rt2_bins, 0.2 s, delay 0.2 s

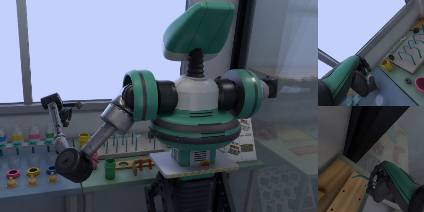R 527 -452 136, 0 17 -99, 0 -99 -17, 0, tips 18 37 106, 20 53 108, 6 45 63, -10 42 56, -22 41 51. L 415 421 195, 29 -10 -95, -90 31 -31, 6, tips 18 -32 106, 18 -63 108, 7 -43 74, -10 -40 66, -21 -39 60. Base. Camera -945 484 724, 89 -33 -31, -32 -94 6

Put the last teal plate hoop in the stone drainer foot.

0 127 135 129 127 128 138 255 128 128 128 128 128 128 128 128 128 128 128 128 128 128 128 128 128 128 128 128 128 238 128 128 128 128 128 128 128 128 128 128 128 128 128 128 128 128 128 128
